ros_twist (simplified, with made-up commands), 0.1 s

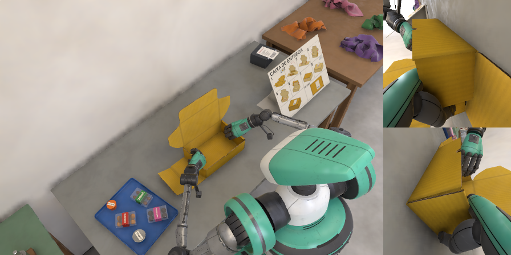R 582 -67 26, 50 23 -83, -15 97 18, 7, tips 16 35 124, 21 55 124, 4 58 124, -13 59 123, -27 63 109. L 545 176 44, 81 9 -58, -11 99 1, 10, tips 15 -35 123, 19 -61 125, 4 -60 125, -13 -59 123, -30 -60 110. Base. Camera -263 486 1378, 58 -23 -78, -46 -89 -7

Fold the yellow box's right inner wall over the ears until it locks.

right_twist: {linear: {x: 0.000, y: 0.000, z: 0.000}, angular: {x: 0.00, y: 0.00, z: 0.00}}
right_gripper: {position: 0.000}
right_thumb: {thumb_x: 0.000, thumb_y: 0.000, thumb_z: 0.000}
right_index: {index_x: 0.000, index_y: 0.000, index_z: 0.000}
right_middle: {middle_x: 0.000, middle_y: 0.000, middle_z: 0.000}
right_ring: {ring_x: 0.000, ring_y: 0.000, ring_z: 0.000}
right_little: {little_x: 0.000, little_y: 0.000, little_z: 0.000}
left_twist: {linear: {x: -0.045, y: -0.010, z: 0.117}, angular: {x: 0.00, y: 0.00, z: 0.00}}
left_gripper: {position: 0.025}
left_thumb: {thumb_x: 0.002, thumb_y: 0.045, thumb_z: 0.005}
left_index: {index_x: 0.011, index_y: -0.017, index_z: 0.003}
left_middle: {middle_x: 0.000, middle_y: -0.024, middle_z: 0.004}
left_ring: {ring_x: -0.008, ring_y: 0.014, ring_z: -0.002}
left_little: {little_x: 0.018, little_y: -0.020, little_z: 0.000}
cmd_vel: {linear: {x: 0.000, y: 0.000}, angular: {z: 0.00}}
